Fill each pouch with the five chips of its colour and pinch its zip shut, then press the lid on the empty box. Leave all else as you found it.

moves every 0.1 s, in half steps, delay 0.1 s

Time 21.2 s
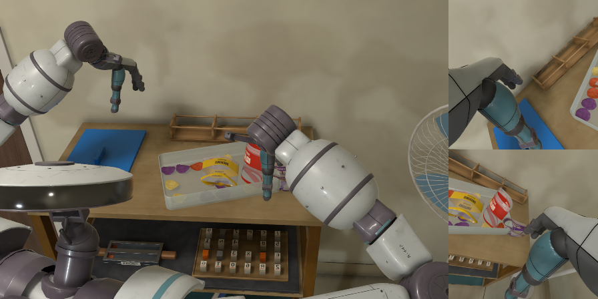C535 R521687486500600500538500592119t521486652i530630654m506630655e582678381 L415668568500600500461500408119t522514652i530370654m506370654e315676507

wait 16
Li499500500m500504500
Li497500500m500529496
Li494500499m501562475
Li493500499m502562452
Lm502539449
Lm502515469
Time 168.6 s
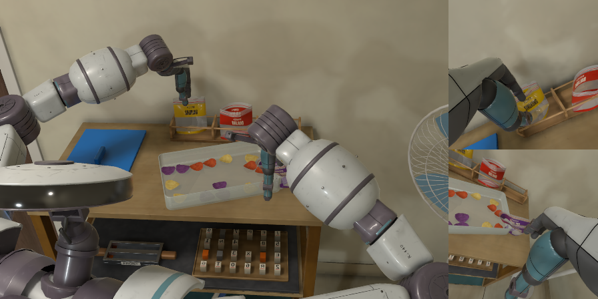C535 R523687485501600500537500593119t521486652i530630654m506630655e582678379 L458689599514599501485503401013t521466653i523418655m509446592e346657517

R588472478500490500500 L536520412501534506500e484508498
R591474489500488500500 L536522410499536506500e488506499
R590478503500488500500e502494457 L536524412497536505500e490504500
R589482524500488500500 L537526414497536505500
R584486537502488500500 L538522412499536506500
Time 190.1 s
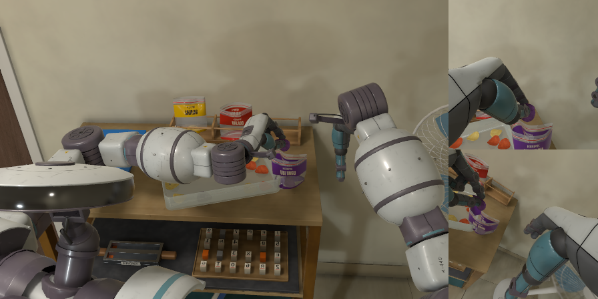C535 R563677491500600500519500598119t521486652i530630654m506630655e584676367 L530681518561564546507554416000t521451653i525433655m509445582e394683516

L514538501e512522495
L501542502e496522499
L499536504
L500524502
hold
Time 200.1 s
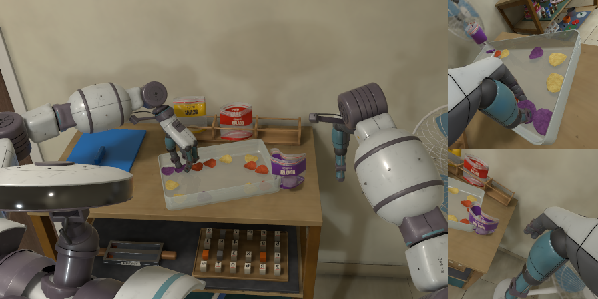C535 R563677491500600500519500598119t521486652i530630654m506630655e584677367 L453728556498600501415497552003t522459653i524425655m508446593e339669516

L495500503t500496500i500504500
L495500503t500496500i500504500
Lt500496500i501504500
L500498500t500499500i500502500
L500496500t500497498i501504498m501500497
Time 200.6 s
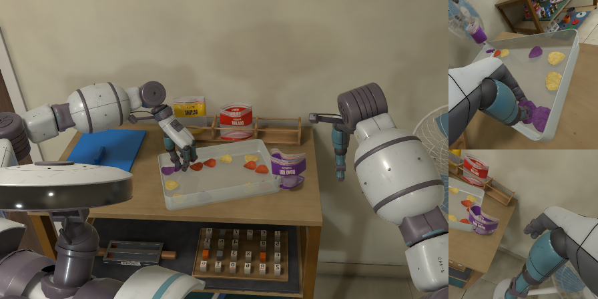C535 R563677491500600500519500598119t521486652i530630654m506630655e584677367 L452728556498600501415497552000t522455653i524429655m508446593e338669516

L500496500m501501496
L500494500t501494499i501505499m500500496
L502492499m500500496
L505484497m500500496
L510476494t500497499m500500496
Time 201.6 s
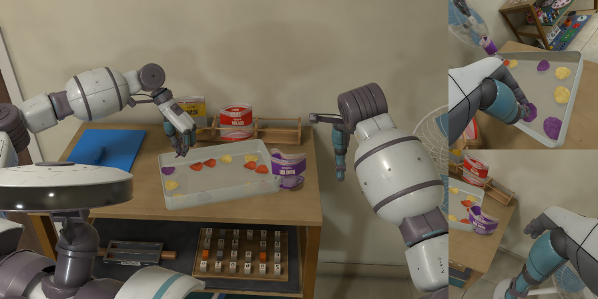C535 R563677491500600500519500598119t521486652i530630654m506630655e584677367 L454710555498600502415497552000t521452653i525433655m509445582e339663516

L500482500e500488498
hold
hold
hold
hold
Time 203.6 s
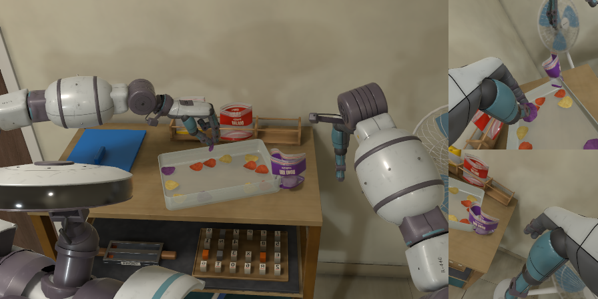C535 R563677491500600500519500598119t521486652i530630654m506630655e584676367 L480695544538592504411538473000t522452653i525433655m509445582e325651510

L531490483497474485500e502526507
L531490483496472485500e506560516
Re500504500 L530486485496468483500e515570516
L535486484496466483500
L537482482496466481500
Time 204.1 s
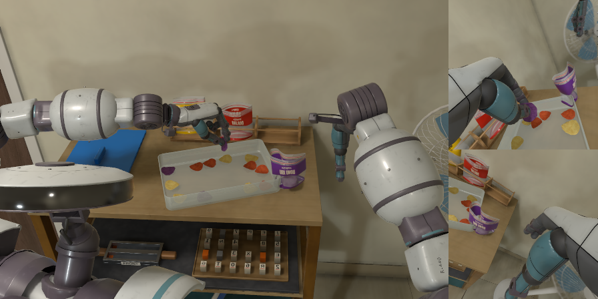C535 R563677491500600500519500598119t521486652i530630654m506630655e584677367 L489691539549587512428548450000t522452653i525433655m509445582e327657512

L538486478496464483500
L540486479496464483500
L540488481496464483500e564538518
L533490483496464481500e567532514
L527490484496464481500e567528512
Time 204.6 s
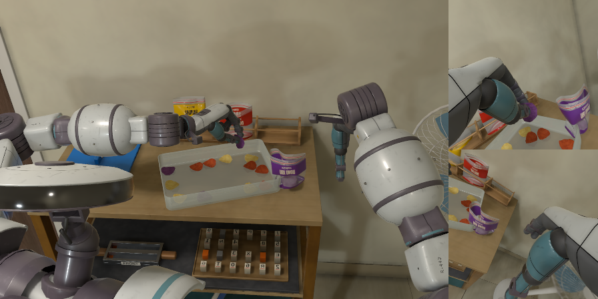C535 R563677491500600500519500598119t521486652i530630654m506630655e584677367 L499687535557578525457554428000t522452653i525433655m509445582e340670516

L522494485496464483500
L524496487496464485500
L535496484496466485500
L546492478497468487500e604508505
L565488469497474489500e617498500
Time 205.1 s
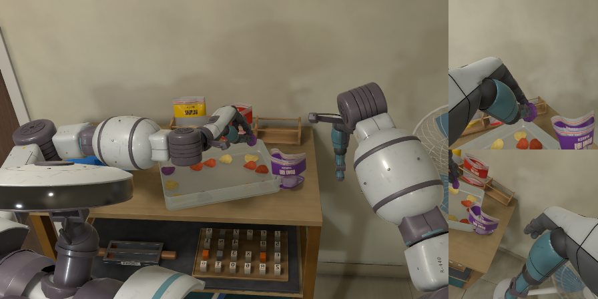C535 R563677491501600500519500598119t521486652i530630654m506630655e584677367 L507684531559570540491555417000t522452653i525433655m509445582e359678519

L579486462498478491500e627496494
L584490461498480493500e633498485
L581496464498480493500e626484479
L572504468498480491500e609484477
L560512473498482491500e592500475
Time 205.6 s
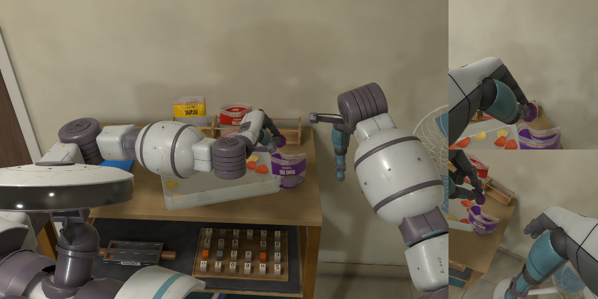C535 R563678491500600500519500598119t521486652i530630654m506630655e584677367 L527681522557566549512552416000t522452653i525433655m509445582e391677517

L536526486499488496500e556516483
L513538497e520522493
L501544502e502522499
L500540502e498522500
L500524502e498512500
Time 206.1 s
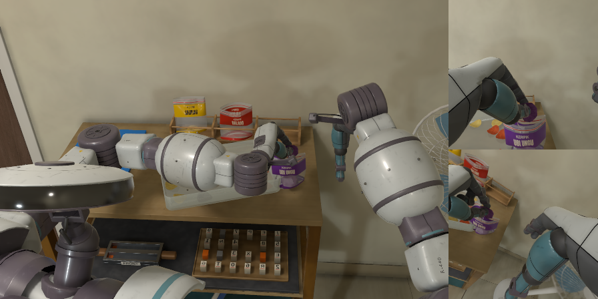C535 R563678491500600500519500598119t521486652i530630654m506630655e584677367 L534690520555565553520551416000t522452653i525433655m509445582e404680513

hold
hold
hold
hold
hold
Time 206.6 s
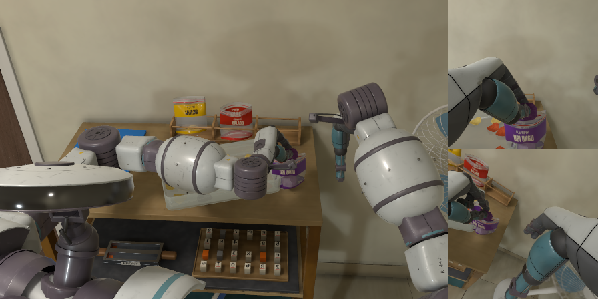C535 R563677491500600500519500598119t521486652i530630654m506630655e584677367 L534691520555565553520551417000t522452653i525433655m509445582e404681513

hold
hold
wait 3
Lt501497499i500503499
Lt500499500i500501500
Lt500501500i500499500
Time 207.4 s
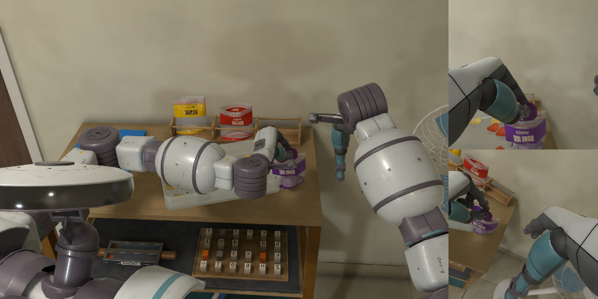C535 R563677491500600500519500598119t521486652i530630654m506630655e584677367 L534691520555565553520551416000t522452653i525433655m509445582e404681513

hold
Lt500501500i500499500
Li500499500
Lt500503500i499496500
Lt500507500i499492500m500501504
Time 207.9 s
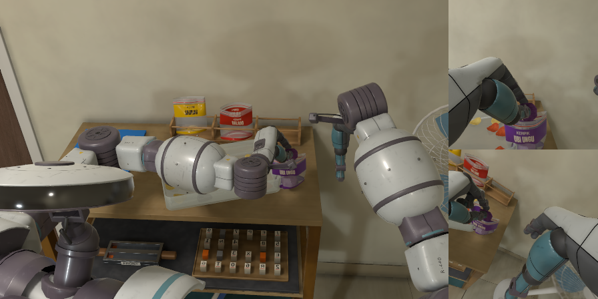C535 R563677491500600500519500598119t521486652i530630654m506630655e584677367 L534691520555565553520551416000t522453653i525432655m509445582e404681513

Lt500511500i499489500m500501506
Li499491500m500500506
Li499494500m500500506
hold
Lt500501500m500500503
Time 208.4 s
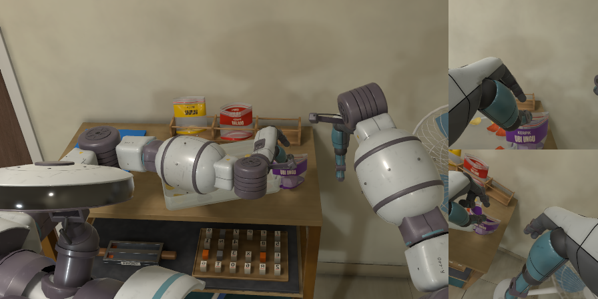C535 R563677491500600500519500598119t521486652i530630654m506630655e584677367 L534691520555565553520551416011t522464653i523420655m509446589e404681513

Lm500500502
hold
hold
hold
hold
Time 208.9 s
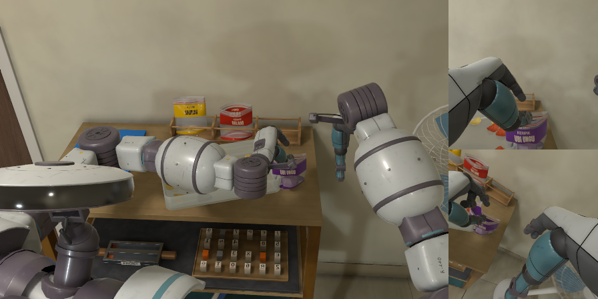C535 R563677491500600500519500598119t521486652i530630654m506630655e584677367 L534691520555565553520551416012t522465653i523419655m509446593e404681513

L498494500
L492472500
L484456500500504502500
L473464502496516507500e453472515
L461484501494526515500e425474521
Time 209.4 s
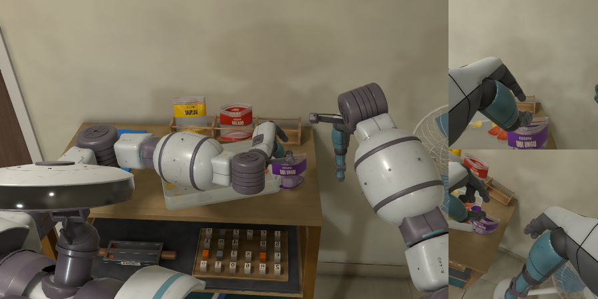C535 R563678491500600500519500598119t521486652i530630654m506630655e584677367 L532686520555565552518551416012t522465653i523419655m509446593e402679514

L446494501494530517500e402482523
L436498501494532517500e390486521
L434504502492532517500e394490513
L442508502492530517500e397490510
L460508503494530517500e414488506
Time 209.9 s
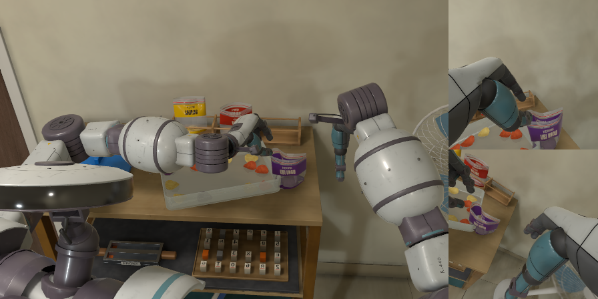C535 R563677491500600500519500598119t521486652i530630654m506630655e584677367 L518685519556576534488548413012t522465653i523419655m509446593e377674519

L472508504494532517500e430488501
L468512503492532517500e433486498
L458516502492530517500e427486497
L454516501492530517500
L452516501492532517500
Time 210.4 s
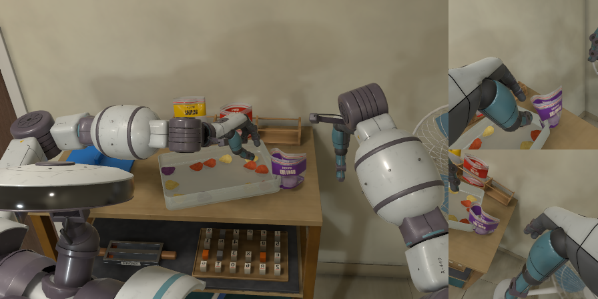C535 R563678491500600500519500598119t521486652i530630654m506630655e584677367 L508688519550585515458539418012t522465653i523419655m509446593e358671519

L454518501492532517500
L454518501494530517500
L454518501494530517500e447478489
L454518501491532518500e457480490
L456518502491532518500e463486491
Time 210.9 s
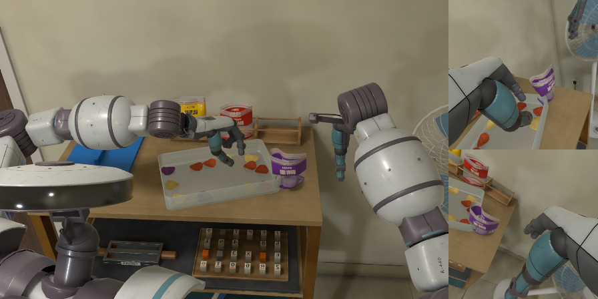C535 R563677491500600500519500598119t521486652i530630654m506630655e584677367 L495693518538593497431526432012t522465653i523419655m509446593e342667517

L456518502492530517500
L456518502494530517500
L456518502494530517500
L459518500493530519500
L465516502491530518500
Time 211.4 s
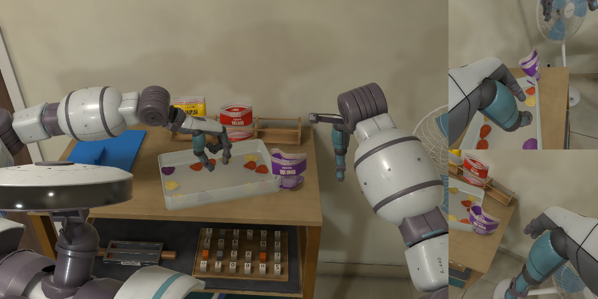C535 R563677491500600500519500598119t521486652i530630654m506630655e584677367 L481699518518597483411509456012t522465653i523419655m509446593e333666514

L475512500492530517500e516498504
L484510500494530517500
L488508499493532519500
L484516500493530519500
L467542498495522513500
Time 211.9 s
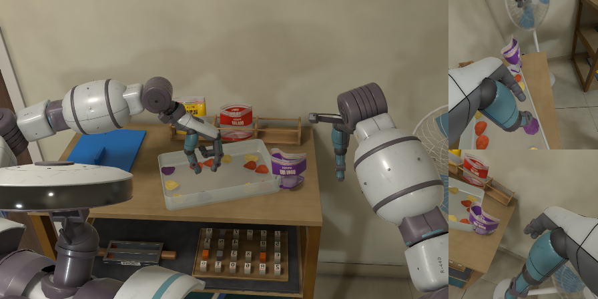C535 R563677491500600500519500598119t521486652i530630654m506630655e584677367 L475701517498597475402493481012t522465653i523419655m509446593e338666516

L455566499498514510500e481526495
L465576500499510506500e484528496
L484564498499508504500e498526500
L497542497e504518501
L502512500500502502500
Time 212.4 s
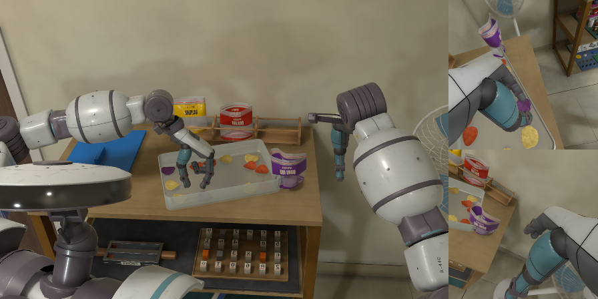C535 R563677491501600500519500598119t521486652i530630654m506630655e584677367 L466717517487596474401485495012t522465653i523419655m509446593e336673515

hold
hold
hold
L502502500
L509524498
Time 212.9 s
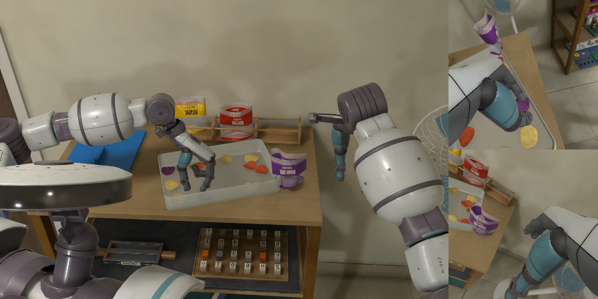C535 R563677491500600500519500598119t521486652i530630654m506630655e584677367 L466718517486595474401484496012t522465653i523419655m509446593e336673515

L515544496
L511544497
L504530501
L492516508
L483504519e486500497
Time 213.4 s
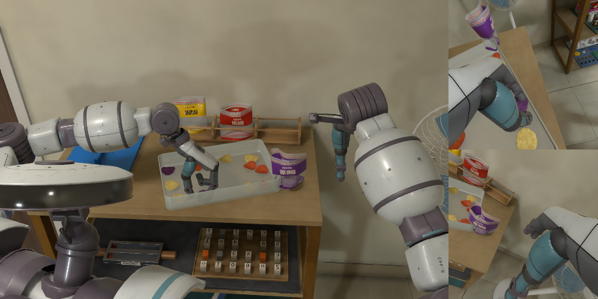C535 R563678491500600500519500598119t521486652i530630654m506630655e584677367 L469727516485595474401484496012t522465653i523419655m509446593e338678516

L480500524e484496496
L484500523e488498497
L490500514e494500499
L497496505e498498500
L500472500e500486502
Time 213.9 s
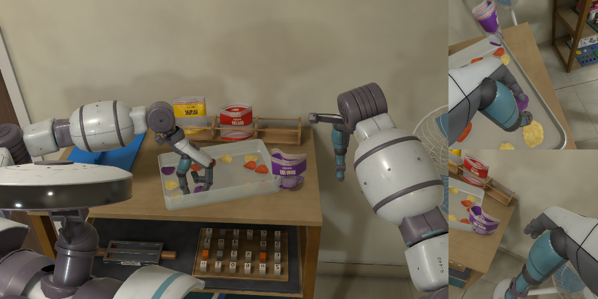C535 R563678491500600500519500598119t521486652i530630654m506630655e584677367 L464727521486595474401484496012t522465653i523419655m509446593e335678515

Re500498498 L500448500e501476502
L500460500e502482500
L500484500
hold
L500502500
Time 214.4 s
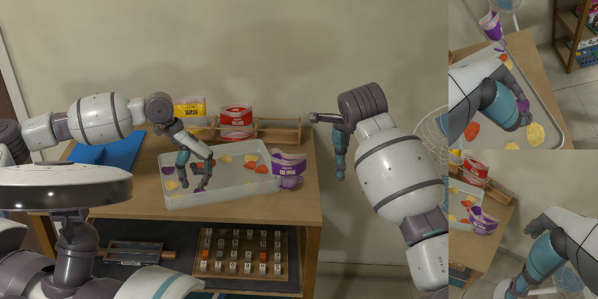C535 R563677491500600500519500598119t521486652i530630654m506630655e584676367 L464720521486595474401484496012t522465653i523419655m509446593e336674515

L500500500500498500500
L500498500502486500500
L500498502503474503500
L499498504505466503500
L499500504505462503500
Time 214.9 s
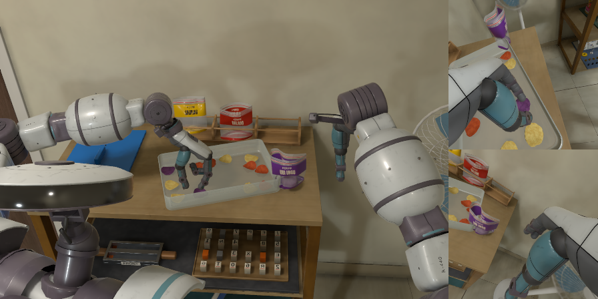C535 R563677491500600500519500598119t521486652i530630654m506630655e584676367 L465720522487596474402483486012t522465653i523419655m509446593e334673515

L501500504505460503500e484476496
L501500502505462505500
L500500502505462505500
L499498504505462503500
L499498504505460503500
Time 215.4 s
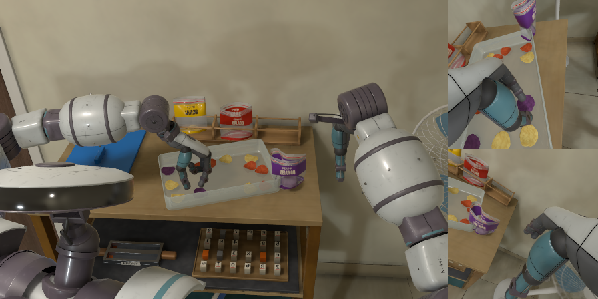C535 R563677491500600500519500598119t521486652i530630654m506630655e584677367 L465720523494596474416481449012t522465653i523419655m509446593e331667514

L500498502505460503500e506476499
L501500502507462506500
L501500502507462506500
L501500502505462505500
L500500502505462505500
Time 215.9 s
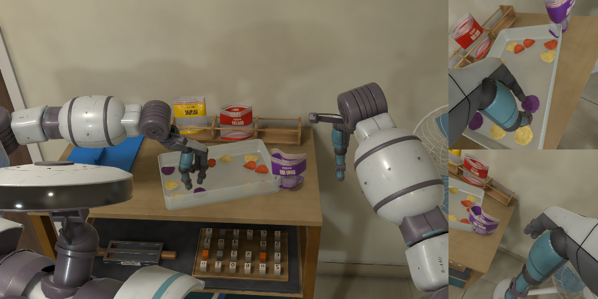C535 R563677491500600500519500598119t521486652i530630654m506630655e584676367 L465719523498597477439481423012t522465653i523419655m509446593e333663514

L500500502505462503500e526482504
L501500502507462504500
L501498502507462506500
L502500500505462505500
L501500502505462505500e540482506
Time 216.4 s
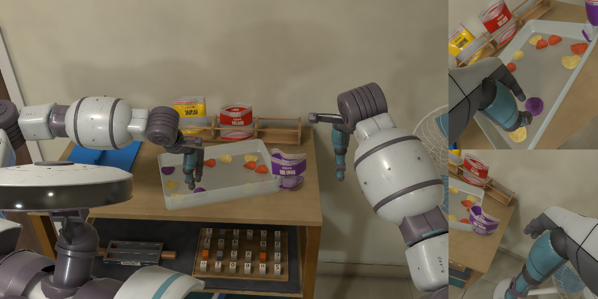C535 R563677491500600500519500598119t521486652i530630654m506630655e584676367 L465719524503598482471483406012t522465653i523419655m509446593e339659515

L501500502505462505500
L500498502505462505500
L500500500504462507500
L501500502505462505500
L503500503505460505500e549484504
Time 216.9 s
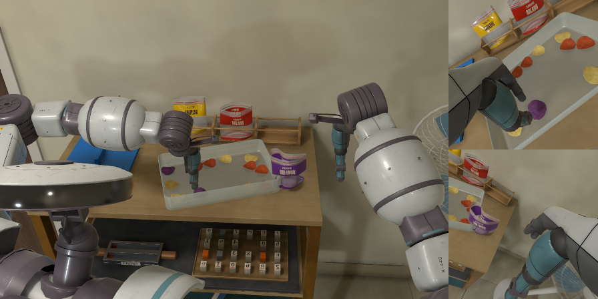C535 R563677491501600500519500598119t521486652i530630654m506630655e584676367 L465719525504599487507487401012t522465653i523419655m509446593e349656517

L503500503505462505500
Re500502498 L502498500506462508500e549474500
Re500500500 L502498500505466505500e547458495
L502498500503472505500e539454493
L500500502501484502500
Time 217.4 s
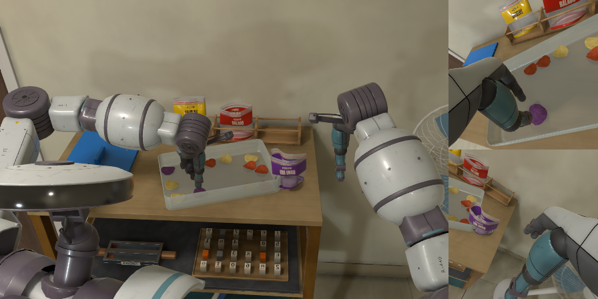C535 R563677491500600500519500598119t521486652i530630654m506630655e584676367 L466719526504600493541492409012t522465653i523419655m509446593e361650517

L500500500501494502500
hold
hold
L508524500e512474495
L515546499e522476495
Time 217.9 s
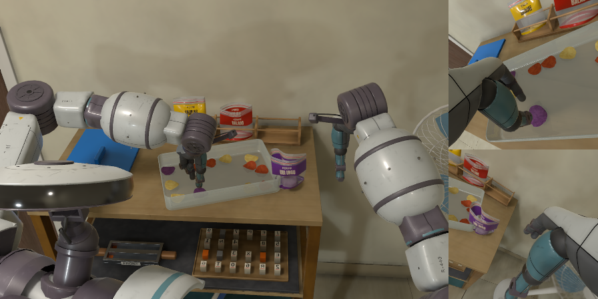C535 R563677491500600500519500598119t521486652i530630654m506630655e584676367 L466719526503600494548494413012t522465653i523419655m509446593e364647517

L511544498
L504532499
L500518500
hold
hold
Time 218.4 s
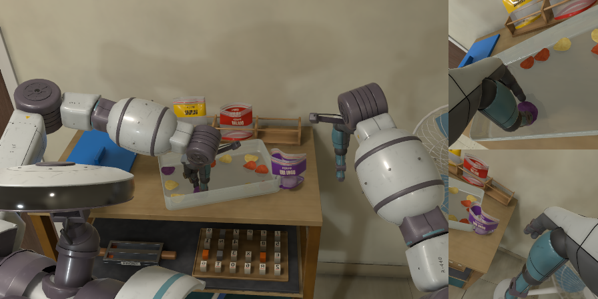C535 R563677491500600500519500598119t521486652i530630654m506630655e584677367 L468728526503600494548494413012t522465653i523419655m509446593e368646516

hold
hold
hold
hold
hold
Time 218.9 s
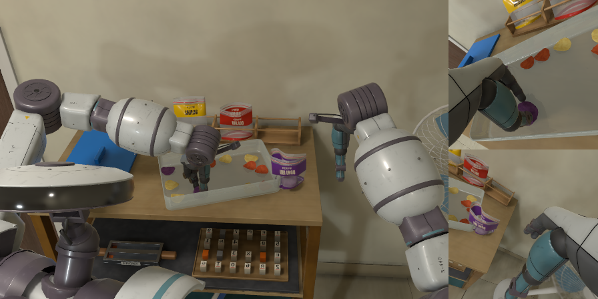C535 R563677491500600500519500598119t521486652i530630654m506630655e584677367 L468728526503600495548494413012t522465653i523419655m509446593e368647516

L501500496504500501500
L503500495507500504500t500496500i501503500
L503500495i501504500
L503500495t500496500i501504500
L501500496t500496500i500504500
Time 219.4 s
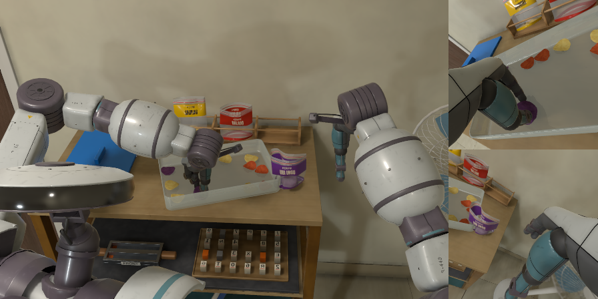C535 R563678491500600500519500598119t521486652i530630654m506630655e584677367 L468728525501600498548498412007t522462653i524422655m509446593e370646516

L501500496t500496500i500504500
L503500497t500496500i500504500
L503500497t499496500i500504500
L503500497t499496500i500504500
L503500495t500496500i501505500
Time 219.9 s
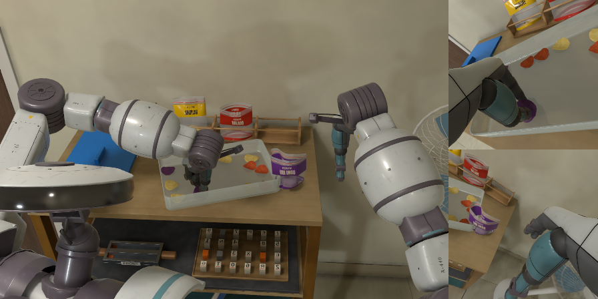C535 R563677491500600500519500598119t521486652i530630654m506630655e584677367 L469728524501600498548497412000t521456653i524427655m509446593e371646516

L501498496t500496500i501505500
Lt501500500i500501500
L500496500t500497499i500503499m500500498
L500496500t500495498i500504498m500501496
L500494500t500494498i501505498
